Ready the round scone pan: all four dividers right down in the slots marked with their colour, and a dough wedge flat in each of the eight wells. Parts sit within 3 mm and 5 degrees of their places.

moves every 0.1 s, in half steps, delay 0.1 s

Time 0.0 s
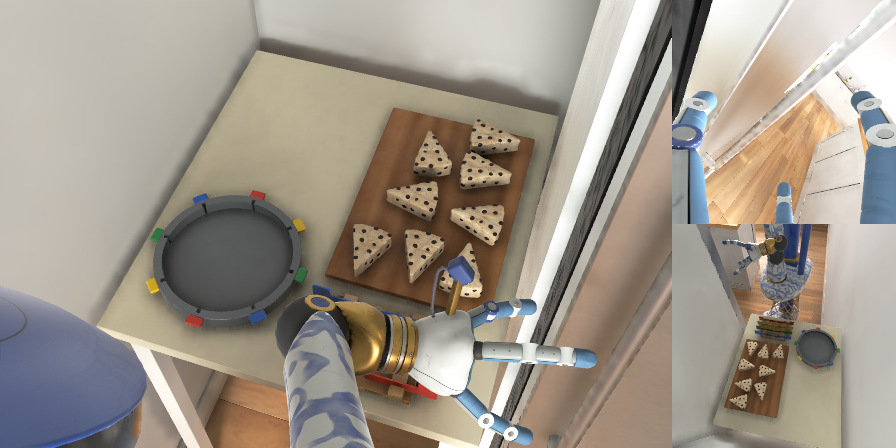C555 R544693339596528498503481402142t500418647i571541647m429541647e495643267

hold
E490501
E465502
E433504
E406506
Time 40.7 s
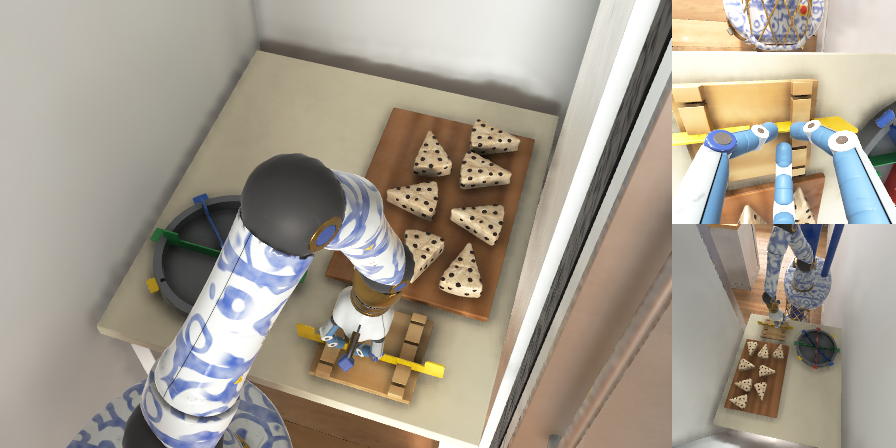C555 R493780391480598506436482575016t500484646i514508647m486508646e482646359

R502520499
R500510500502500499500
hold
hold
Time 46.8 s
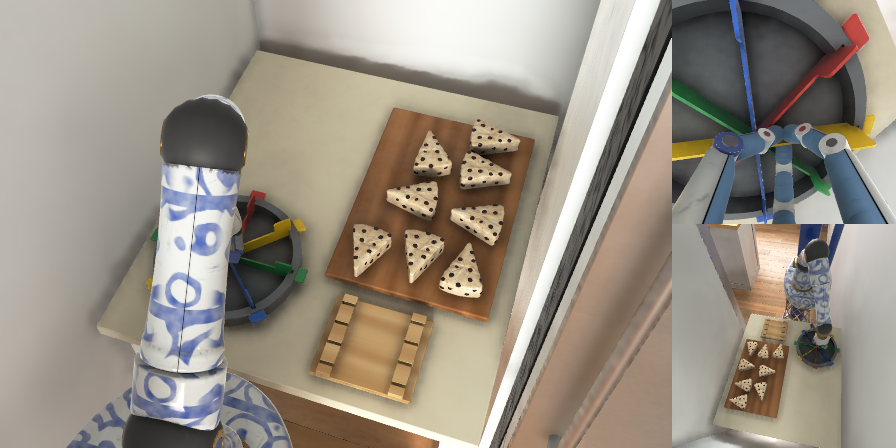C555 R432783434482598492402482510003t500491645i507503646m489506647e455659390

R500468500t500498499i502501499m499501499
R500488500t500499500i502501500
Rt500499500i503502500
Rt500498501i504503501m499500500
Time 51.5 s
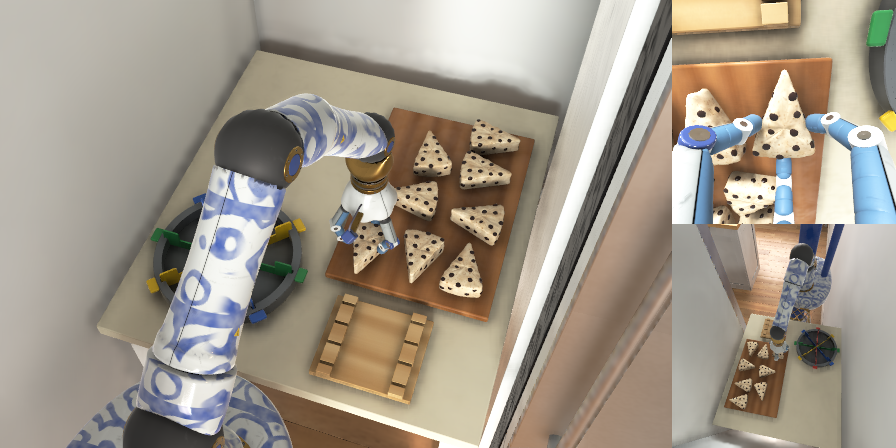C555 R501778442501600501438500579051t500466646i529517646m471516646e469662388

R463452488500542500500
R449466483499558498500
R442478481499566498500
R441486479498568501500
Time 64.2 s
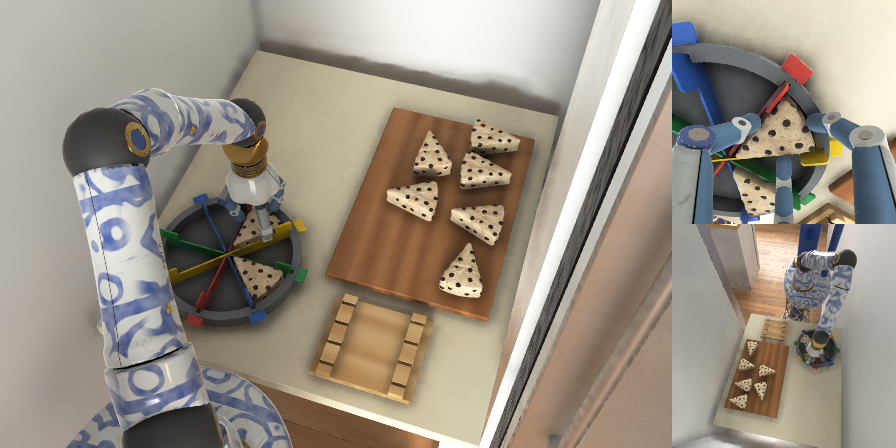C555 R453781454500600501598500481055t500464647i531517646m469518647e425668396

R522458490512488497500
R546452479523478495500
R572456467529464490500
R594466460531454482500
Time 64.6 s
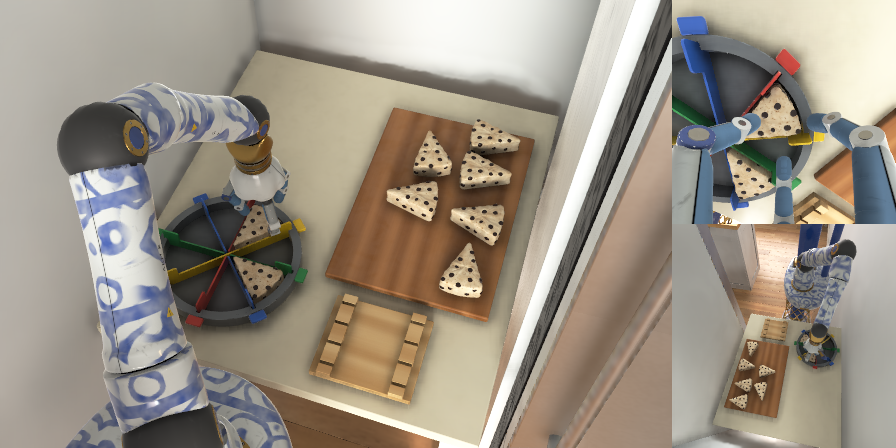C555 R458773452502599510599499490055t500464647i531518646m469518647e428659390

R606474457529448474500
R609480455521446470500
R612486455508446468500
R615490456496446469500
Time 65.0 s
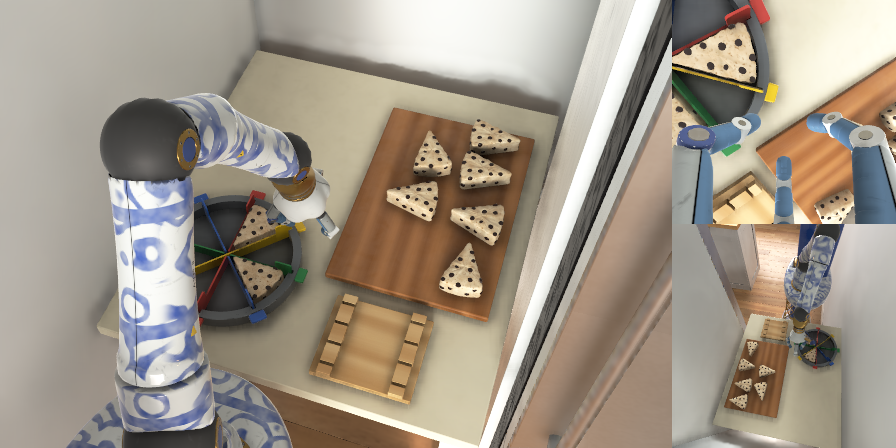C555 R483767443511593534593478529056t500464647i531518646m469518647e452645375

R614496459487448470500
R614498459482448473500
R614502459475446480500
R615504460471446488500e554526510
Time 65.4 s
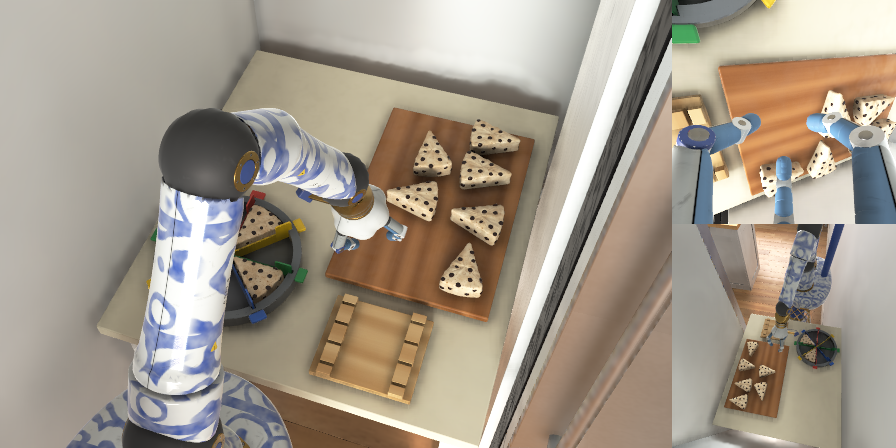C555 R505766435518593532571465561056t500464647i531518646m469518647e462645373

R613512462466446499500
R607516463461448506500
R595522469465456513500
R573528476474466515500
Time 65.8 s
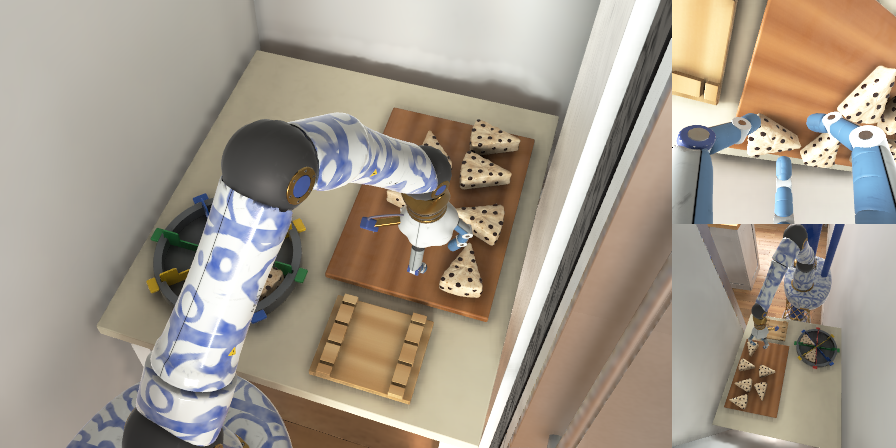C555 R529768426510598514539483590056t500464647i531518646m469518647e476654376

R543528486484478513500
R522524493493488507500
R508514497497496502500
hold
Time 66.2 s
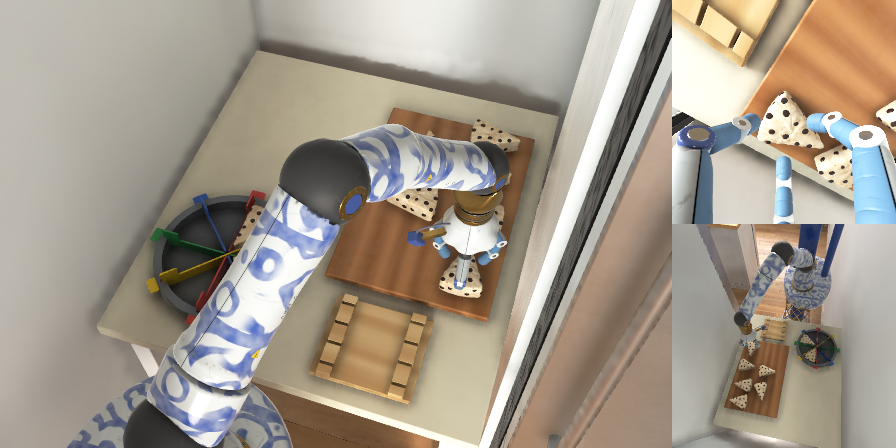C555 R540774422500600501522499597056t500464647i531518646m469518647e488665380

R498500501
hold
R500502500t500497500i503502500m498501500
R502508503500504500500t500496500i504502500m497502500
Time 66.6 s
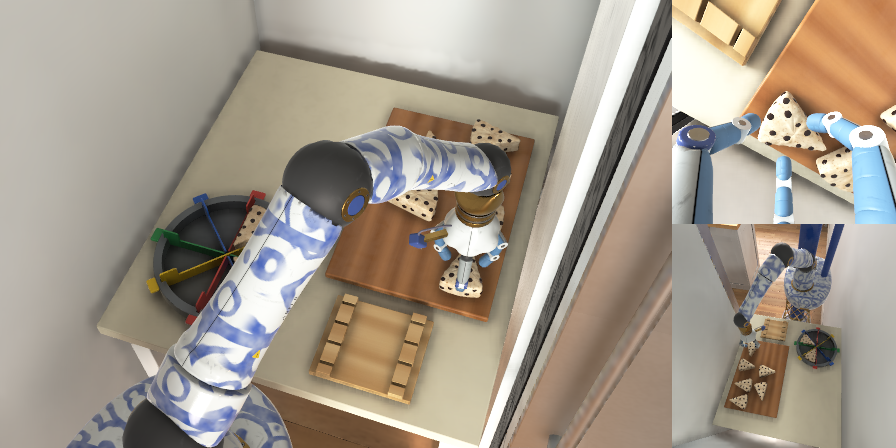C555 R540775422500600500522500598056t500464647i531518646m469518647e488666380

R503516505500506500500m497502500
R503522505499504498500
R504524502499504498500
R503520501
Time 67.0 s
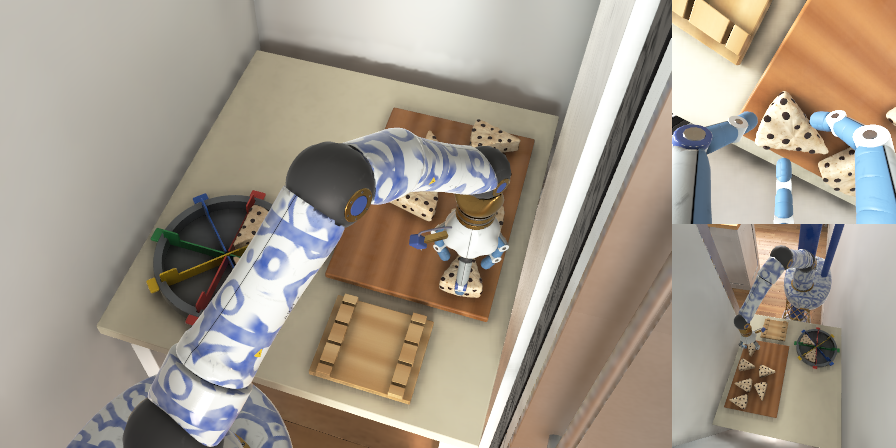C555 R541778423500600500525500597063t500460647i534519646m466520647e489668382

R502516499
R499508498
hold
hold
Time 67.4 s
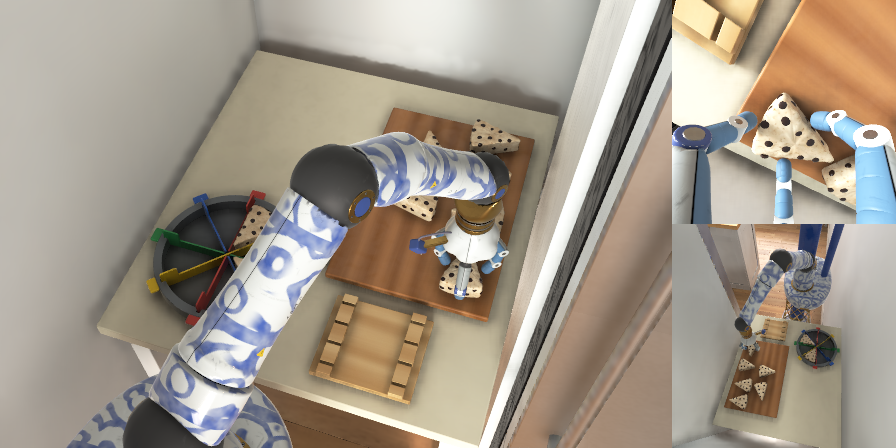C555 R541781423500600500526500597063t500460647i534520646m466520647e490670382

hold
Rt500506500i495498500m505497500
Rt500511500i490495500m510494500
Rt500503499i496498499m504498499
Rt500505498i493496498m507496498
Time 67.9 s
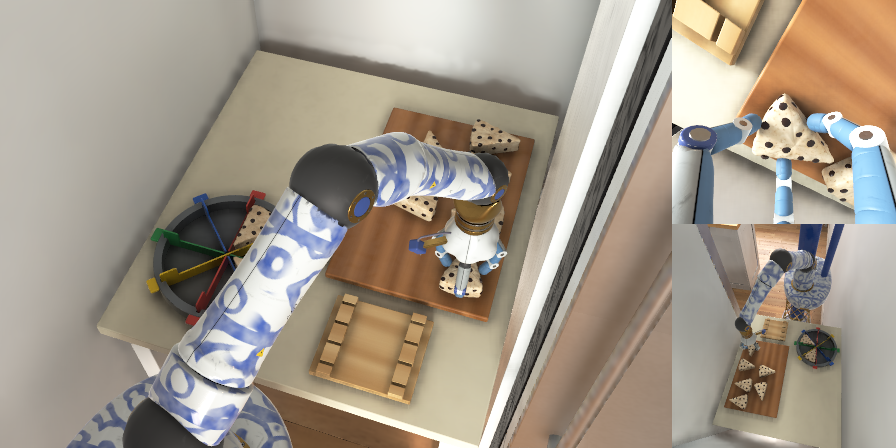C555 R541781423501600500526500597053t500465647i530518647m470517647e490670382

Rt500505498
Rt500507498i493495498m507496498
R500490500t500506499
R500476500
R491458501
